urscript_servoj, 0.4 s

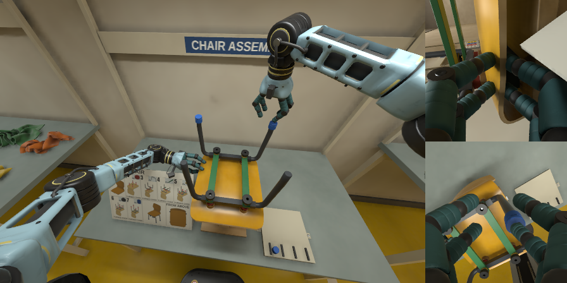R joints 113 25 -95 73 -83 100 -12, 561 -151 1240, 15 -12 -98, -54 -84 2, 33, tips 18 -25 131, 19 25 131, -19 24 131, -19 -24 131. L joints 56 35 -82 54 -19 73 61, 511 88 980, -11 -98 -17, 10 16 -98, 1, tips 18 10 130, 19 -7 130, -19 -7 131, -19 11 130. Torso joints 799. Base. Camera 133 8 1504, 72 6 -69, 8 -100 0
servoj([1.9768, 0.4433, -1.6539, 1.2695, -1.4480, 1.7516, -0.2008]) # right
rq_move(179) # right
set_thumb([0.018, -0.025, 0.131]) # right
set_index([0.019, 0.025, 0.131]) # right
set_middle([-0.019, 0.024, 0.131]) # right
set_ring([-0.019, -0.024, 0.131]) # right
servoj([0.9787, 0.6159, -1.4357, 0.9389, -0.3271, 1.2773, 1.0608]) # left
rq_move(253) # left
set_thumb([0.018, 0.010, 0.130]) # left
set_index([0.019, -0.007, 0.130]) # left
set_middle([-0.019, -0.007, 0.131]) # left
set_ring([-0.019, 0.011, 0.130]) # left
set_torso([0.799])
set_base([0.000, 0.000, 0.0000])

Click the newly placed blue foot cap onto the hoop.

servoj([1.9583, 0.4684, -1.6621, 1.3167, -1.4665, 1.7052, -0.1700]) # right
rq_move(178) # right
set_middle([-0.019, 0.029, 0.135]) # right
servoj([0.9857, 0.6195, -1.4402, 0.9455, -0.3337, 1.2714, 1.0698]) # left
rq_move(255) # left
set_thumb([0.018, -0.016, 0.113]) # left
set_index([0.018, 0.024, 0.110]) # left
set_middle([-0.019, 0.028, 0.106]) # left
set_ring([-0.019, -0.029, 0.094]) # left
set_torso([0.798])
set_base([0.000, 0.000, -0.0002])
